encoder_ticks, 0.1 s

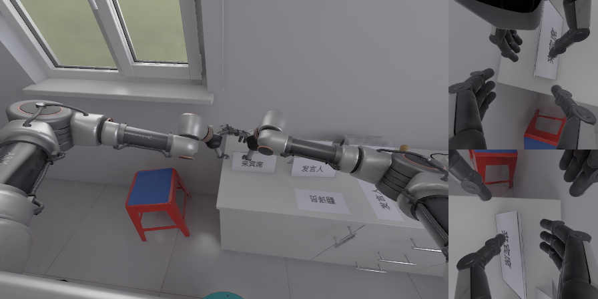R joints 72 25 -87 100 56 -64 74, 666 -20 119, 37 33 -87, 92 2 40, 60, tips 0 -40 145, 23 37 146, 0 37 147, -23 37 147. L joints 88 36 -113 110 41 -39 99, 661 63 144, 50 -44 -74, -85 -11 -51, 98, tips 0 59 145, 23 -57 147, 0 -57 147, -23 -57 147. Torso joints 644. Base. Camera 130 9 646, 70 8 -71, 12 -99 0
2867,2332,1053,3181,2681,1325,2890,60,0,-40,145,23,37,146,0,37,147,-23,37,147,3047,2456,767,3296,2520,1610,3174,98,0,59,145,23,-57,147,0,-57,147,-23,-57,147,644,0,0,2048

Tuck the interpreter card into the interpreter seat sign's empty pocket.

2904,2340,1078,3210,2722,1286,2891,61,0,-41,145,23,38,146,0,38,146,-23,38,147,3047,2432,753,3391,2450,1466,3271,98,0,59,145,23,-57,147,0,-57,147,-23,-57,147,644,0,0,2048
